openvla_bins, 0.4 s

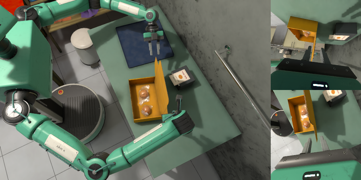R 170 128 936, -5 2 100, 99 -12 5, 31. L 116 -222 1143, 12 96 27, 99 -13 4, 32. Base. Camera 1187, 0 -36 -93

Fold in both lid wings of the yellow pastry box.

128 130 157 128 128 128 27 129 158 134 128 128 128 42 128 128 128
